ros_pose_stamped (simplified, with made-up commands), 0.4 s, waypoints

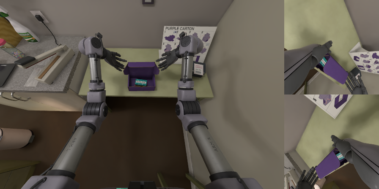R 692 -91 1043, 5 98 -20, 31 -21 -93, 18, tips 56 104 74, 27 120 118, 5 153 102, -19 138 104, -44 122 85. L 689 102 1043, 8 -98 -20, -30 -21 93, 16, tips 56 -103 74, 27 -115 119, 5 -153 102, -19 -138 105, -44 -122 85. Base. Head 0 66. Camera 220 0 1511, 41 0 -91, 0 -100 0
right_pose: {position: {x: 0.6925, y: -0.0910, z: 1.0429}, orientation: {x: -0.767, y: -0.104, z: -0.118, w: 0.621}}
right_gripper: {position: 0.0178}
right_thumb: {thumb_x: 0.0559, thumb_y: 0.1037, thumb_z: 0.0743}
right_index: {index_x: 0.0275, index_y: 0.1199, index_z: 0.1176}
right_middle: {middle_x: 0.0050, middle_y: 0.1532, middle_z: 0.1023}
right_ring: {ring_x: -0.0194, ring_y: 0.1382, ring_z: 0.1039}
right_little: {little_x: -0.0442, little_y: 0.1216, little_z: 0.0852}
left_pose: {position: {x: 0.6894, y: 0.1018, z: 1.0427}, orientation: {x: 0.769, y: -0.093, z: 0.126, w: 0.620}}
left_gripper: {position: 0.0158}
left_thumb: {thumb_x: 0.0561, thumb_y: -0.1034, thumb_z: 0.0744}
left_index: {index_x: 0.0270, index_y: -0.1150, index_z: 0.1191}
left_middle: {middle_x: 0.0050, middle_y: -0.1535, middle_z: 0.1018}
left_ring: {ring_x: -0.0194, ring_y: -0.1381, ring_z: 0.1045}
left_little: {little_x: -0.0443, little_y: -0.1223, little_z: 0.0852}
base: {forward: 0.0000, left: 0.0000, turn_left: 0.000}
head: {pan: -0.001, tilt: 1.151}

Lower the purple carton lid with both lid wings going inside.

right_pose: {position: {x: 0.6923, y: -0.0680, z: 1.0431}, orientation: {x: -0.767, y: -0.104, z: -0.118, w: 0.622}}
right_index: {index_x: 0.0278, index_y: 0.1199, index_z: 0.1179}
right_ring: {ring_x: -0.0192, ring_y: 0.1381, ring_z: 0.1041}
right_little: {little_x: -0.0439, little_y: 0.1218, little_z: 0.0848}
left_pose: {position: {x: 0.6894, y: 0.0760, z: 1.0427}, orientation: {x: 0.769, y: -0.093, z: 0.125, w: 0.620}}
left_gripper: {position: 0.0147}
left_thumb: {thumb_x: 0.0559, thumb_y: -0.1038, thumb_z: 0.0745}
left_index: {index_x: 0.0269, index_y: -0.1126, index_z: 0.1206}
left_middle: {middle_x: 0.0050, middle_y: -0.1533, middle_z: 0.1023}
left_ring: {ring_x: -0.0194, ring_y: -0.1391, ring_z: 0.1031}
left_little: {little_x: -0.0441, little_y: -0.1223, little_z: 0.0852}
